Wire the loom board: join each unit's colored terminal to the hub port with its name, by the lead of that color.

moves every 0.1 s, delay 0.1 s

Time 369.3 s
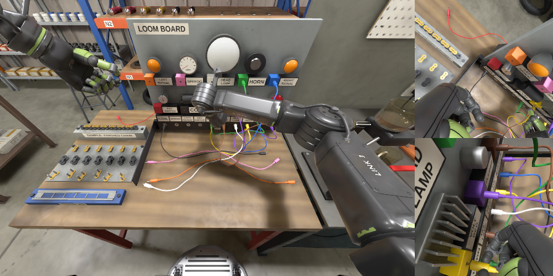C547 R502603380462566564587550499001t517535606i518557609m506545563r489543556l478542551e565561315 L444548346588547509545425451011t518472606i517435608m507456574r490460566l478461559e375539271 E500547

R500498508
R501498508
R501498508
R501498507
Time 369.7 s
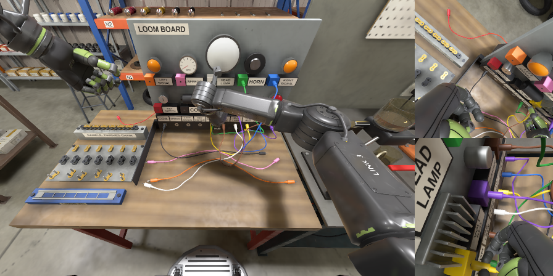C547 R502603382462567564587550499000t516536606i518557609m506545563r489543556l478542551e563561316 L444548347588547509545425451011t518472606i517435608m507456574r490460566l478461559e375539272 E500547

R501498507
R501498508
R501498509
hold
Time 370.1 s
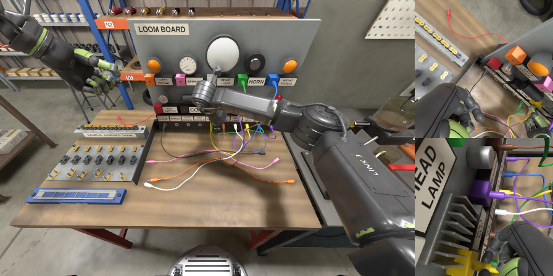C547 R502603383462567564587550499000t515536606i518557609m506545563r489543556l478542551e563561316 L444548347588547509545425451011t518472606i517435608m507456574r490460566l478461559e375539273 E500547

hold
R501499504t505518490
R501499501t504514493i503485490m500499502r500499501l500500501
R501499500t503504499i501496495m500498506r500500502l501497503
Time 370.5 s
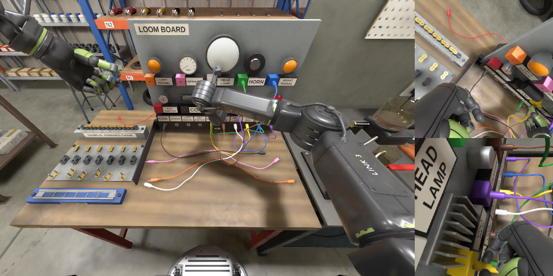C547 R502603383462566565587550499000t515536605i518557609m506545563r490543556l478542551e563561316 L444548347588547509545425451011t518472606i517435608m507456574r490460566l478461559e375539272 E500547

Rt503495501i500506498m500499507r501497506l501498505
Rt503492503i499508499m500499508r500498508l501498507
Rt502491503i499508501m500498504r500499507
Rt500496500i499504501m500500504r500500506
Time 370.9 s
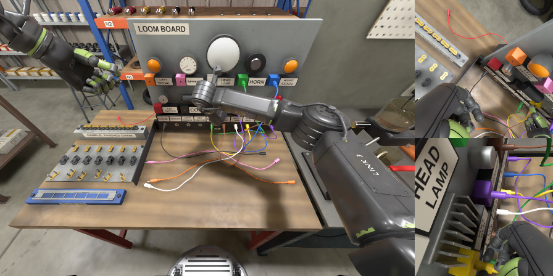C547 R502602383462566565587550500008t518530607i518564607m506543572r490540563l479539557e563560315 L444548347588547509545425452011t518472606i517435608m507456574r490460566l478461559e375539271 E500547

Rt500500498i499500500r500500505
R502500497i500499500 L502500498t499506500i499494500
R502498492m500501502l500500501 L502505495t498515505i498483506
R503495485 L502512491t497517512i498481514
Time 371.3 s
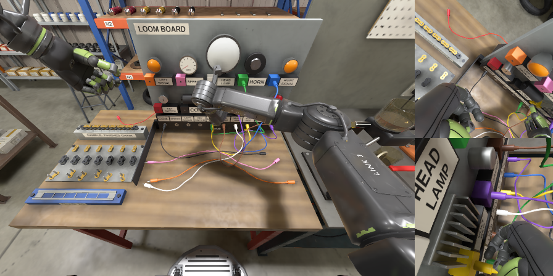C547 R502602382462566565587550499011t518529606i517565608m506543574r490540568l479539559e564560315 L445548346588547509545425451016t517475607i517431608m507456574r490460566l478461559e374539271 E500547

R504490477m499500500 L502517487499497502500t497516513
R505486471500499501500m500500499r500500499 L503520484498495503500i500494506
R506485472501495504500r500500498 L504522483496491506500t500504504i500497502
R508485476502490508500r500500498 L505524483494487508500
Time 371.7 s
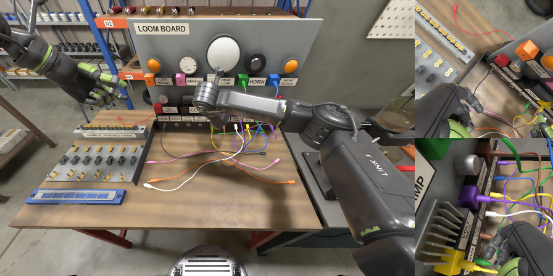C547 R504598372460566564586551501010t518529606i518565608m506544574r490540568l478539560e572559314 L445557341586550512550425456044t514494621i515414622m507456574r490460566l478461559e372542267 E500547

R509484479503487510500r500500498 L505523484493486509500
R510482479503486511500 L505523484493486509500t500501500
R512480479502485511500 L504522485494485509500
R514479480502485511500 L503521485494485509500
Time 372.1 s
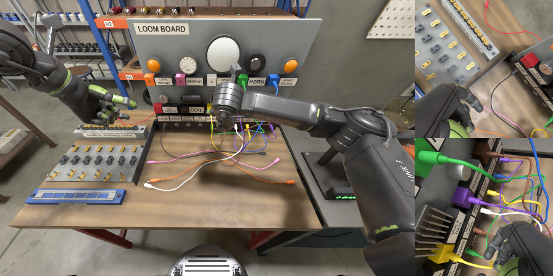C547 R507590362437554555574564521010t518529606i518565608m506544574r490540566l478539560e588560308 L446569334573563526568431478045t514494622i515412622m507456574r490460566l478461559e373541268 E500547

R518476482503486510500 L503521486493485509500
R523475483503486510500 L504521486493485509500e510491516
R528474484503486511500 L504519487493486509500
R534472484503486511500 L504518488493485509500
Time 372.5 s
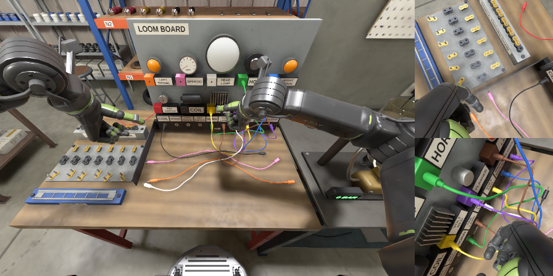C547 R514580355421543544559572535010t518529606i518565608m506544574r490540566l478539560e607559296 L446578329559574533579438498046t514495622i515412622m507456574r490460566l478461559e376538274 E500547

R539470486503487510500 L504519488493485510500
R541471488503488508500 L503518489494486509500
R543472490502489507500 L502518489494485509500
R543473492502490507500 L502517490493485509500
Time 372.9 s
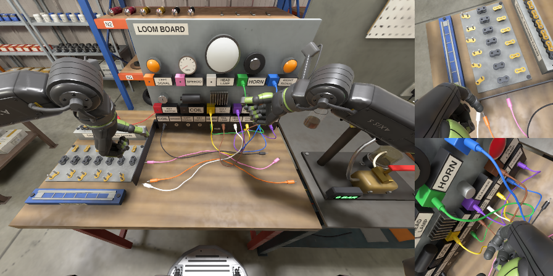C547 R529568349409529530541578548010t518529606i518565608m506544574r490540566l478539560e622558277 L446586325540584536584450521046t514495622i515412622m507456574r490460566l478461559e382536284 E500547

R543473494502491507500 L502517491493485509500
R543475494501492506500 L502516491493485509500e521491520
R541477495501493505500 L502515491493486509500e522487518
R538478496502494504500 L502515492494486509500e523486517
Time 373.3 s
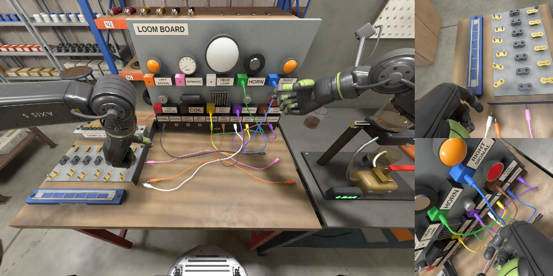C547 R548556346404519519526580553010t518529606i518565608m506544574r490540566l478539560e628556264 L446594321520592534583466544046t514495622i515412622m507456574r490460566l478461559e391533293 E500547

R531482497501496502500 L502515493494485509500e524490517
R526485497500497501500 L501515494494485509500e523495517
R519488498 L501514494493485508500e522496515
R513491499 L501514494493485508500e523496514
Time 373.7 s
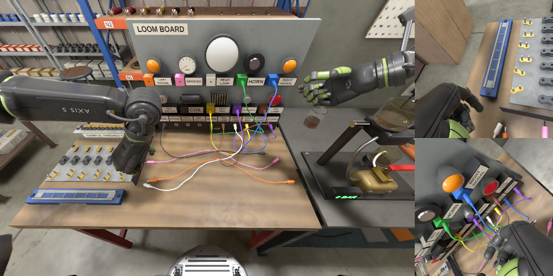C547 R562549345402515513520580556010t518529606i518565608m506544574r490540566l478539560e629555260 L446602318497596526573484567046t514495622i515412622m507456574r490460566l478461559e401530300 E500547

R506495499 L501514494494486508500e522501514
L501513495494486509500e520507514
L500513495493485509500e518511513
L500513496493485508500
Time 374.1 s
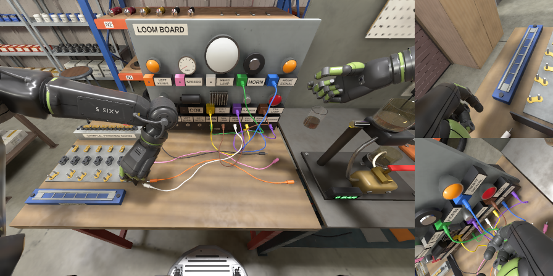C547 R564548345402515513520580556010t518529606i518565608m506544574r490540566l478539560e630555260 L446607316482597516559498580046t514495622i515412622m507456574r490460566l478461559e410532306 E500547

L500513496494485508500
L501513496494486508500
R499499498 L500513497494487508500
L500514497495489507500
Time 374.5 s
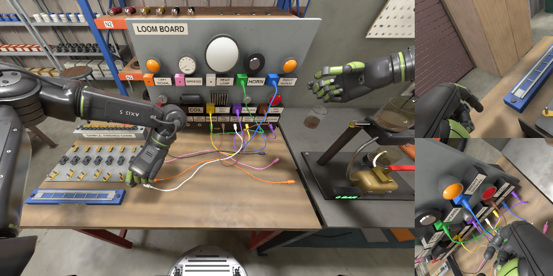C547 R564547345402516513520580556010t518529606i518565608m506544574r490540566l478539560e630554259 L446613314467594501540512591046t514495622i515412622m507456574r490460566l478461559e416538310 E500547

L500520496497493504500
L500525496
L499523497
L499517498
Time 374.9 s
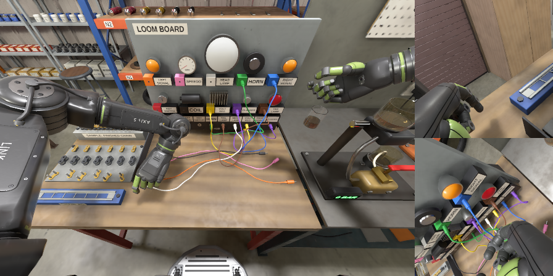C547 R564548345402515513520581556010t518529606i518565608m506544574r490540566l478539560e630554259 L446622313462592495531518593046t514495622i515412622m507456574r490460566l478461559e419545312 E500547

L499509499
hold
hold
hold
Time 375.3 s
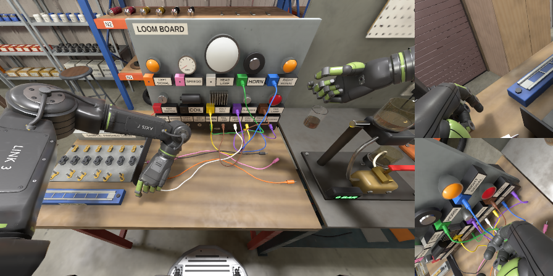C547 R564548345402515513520580556010t518529606i518565608m506544574r490540566l478539560e630554259 L446626313462593495531518593046t514495622i515412622m507456574r490460566l478461559e419547312 E500547

hold
R498498499
R497498499 L498499500
R497498499 L497499500
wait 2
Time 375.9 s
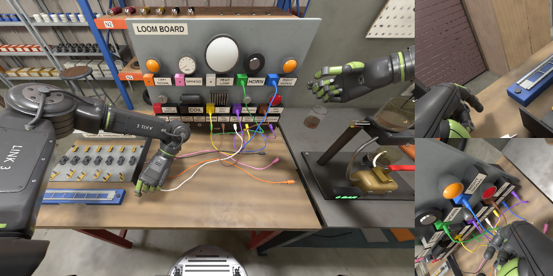C547 R564547345402515513520581556010t518529606i518565608m506544574r490540566l478539560e629554260 L446626313463593495531518593046t514495622i515412622m507456574r490460566l478461559e419547312 E500547

hold
L495500493500501500500
L491502488
L488502486500501500500
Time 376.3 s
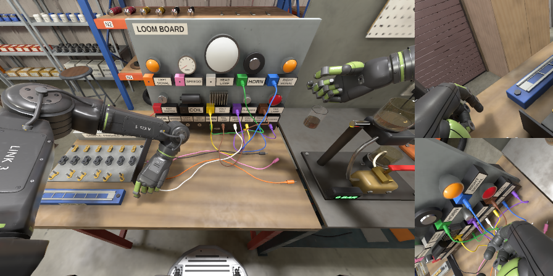C547 R564547345402515513520581556010t518529606i518565608m506544574r490540566l478539560e629554260 L444626310462592495532518593046t514495622i515412622m507456574r490460566l478461559e417546311 E500547

L489502487500502500500
L493504491
R499499499 L497505496
L499506499
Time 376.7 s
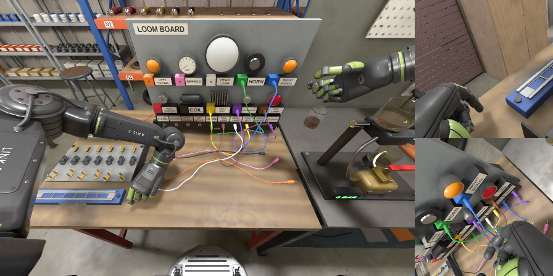C547 R564547345402515513520580556010t518529606i518565608m506544574r490540566l478539560e630554260 L441628307462592496533518592046t514495622i515412622m507456574r490460566l478461559e414547311 E500547

L499506500
L499505499t502500500
L499505498
L496505493t502500500
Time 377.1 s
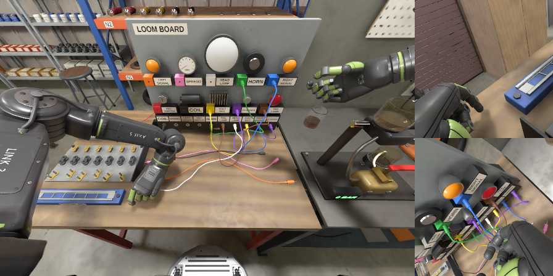C547 R564547345402515513520581556010t518529606i518565608m506544574r490540566l478539560e629554260 L441630307462593496534517593046t517495621i515412622m507456574r490460566l478461559e415548311 E500547

L494503487
L492503484
L493502485t494499500
L495501490t493499500
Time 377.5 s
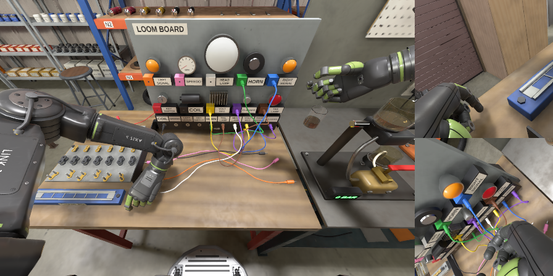C547 R564547345402516513520580556010t518529606i518565608m506544574r490540566l478539560e630554260 L439631302462593496534517593046t518495621i515412622m507456574r490460566l478461559e412548310 E500547

hold
hold
L500500499
Le505498502
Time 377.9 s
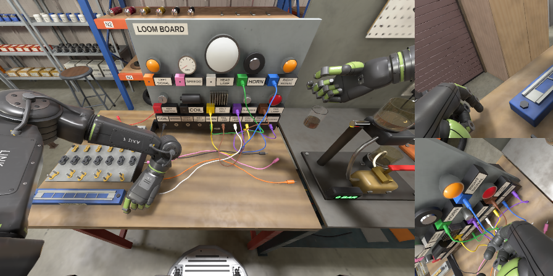C547 R564547345402515513520581556010t518529606i518565608m506544574r490540566l478539560e629554260 L439631301462592496533518593045t515494621i515412622m507456574r490460566l478461559e412548309 E500547

L499499499t499496496i500507489
L500497500t501488488i501512485
L500494501t502488486i501510488
L500492502t502491490i501510495
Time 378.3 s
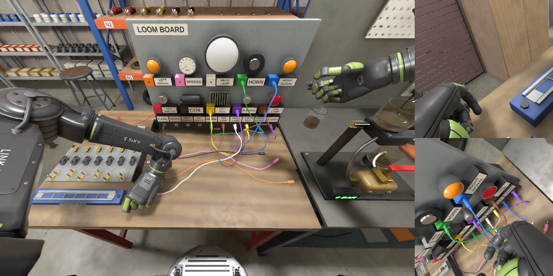C547 R564548345402515513520581556010t518529606i518565608m506544574r490540566l478539560e630554260 L439630302462592496533518593029t515484611i516424609m507456574r490460566l478461559e412547310 E500547

L500494502500499500500t501492495i501509499
L502498502502498500500t502490499i501505500
L503501503505498500500i501505500
L504502504506498500500t500501499i501503498
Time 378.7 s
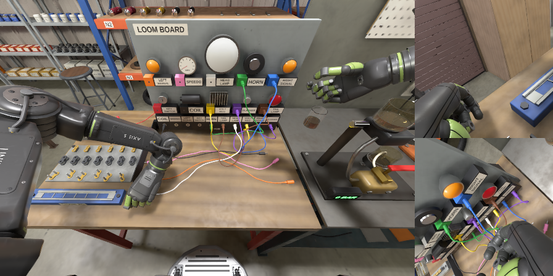C547 R564548345402515513520581556010t518529606i518565608m506544574r490540566l478539560e630554260 L440629303462593498532515594014t517473607i517432608m507456574r490460566l478461559e413546310 E500547

L504502503505497500500t499505500i500502500
L504502503505497500500t499500500i500501500
L504503503505497500500t501497500
L504503503505497500500t501495500
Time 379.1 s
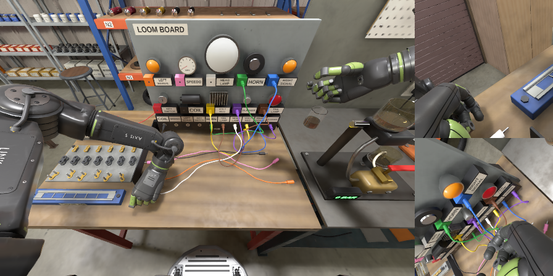C547 R564548345402515513520580556010t518529606i518565608m506544574r490540566l478539560e630554260 L443630305462592503527508596014t517474607i518434607m507456574r490460566l478461559e413546310 E500547

L504502503505497500500t501495498i501506498m500500499r500500499l501499499
L504502503505497499500t500499500i500500501m499500500r500500501l501500500
L504501503505498499500i500499501r500500501
Li499497501m500500501l500500501
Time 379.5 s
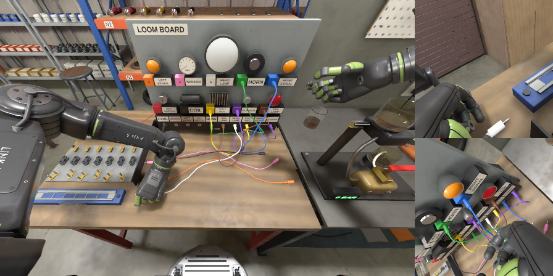C547 R564548345402515513520580556010t518529606i518565608m506544574r490540566l478539560e630554260 L445631307462592509523501597010t517471606i518436608m506456574r490460566l479461559e414546310 E500547

hold
L499500499
hold
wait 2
L497500499500497500500
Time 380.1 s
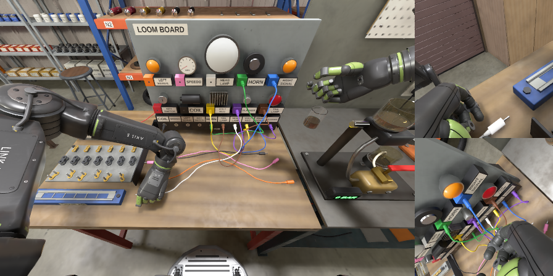C547 R564548345402515513520580556010t518529606i518565608m506544574r490540566l478539560e630554260 L445632307462592509523500597012t517472606i517434608m506456574r490460567l479461560e414546310 E500547

L495501498500493500500
L494501497500491500500
L494501497500492500500
L494501498500492500500
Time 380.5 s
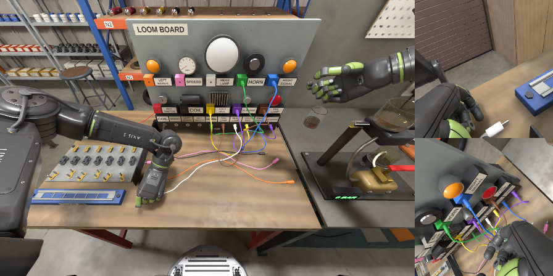C547 R564548345402515513520581556010t518529606i518565608m506544574r490540566l478539560e630554260 L443632307461592505513500599012t517472606i517434608m506456574r490460567l479461560e411547309 E500547

L494501498500491500500
L494502498500492500500
L496503498500495500500
L498504499
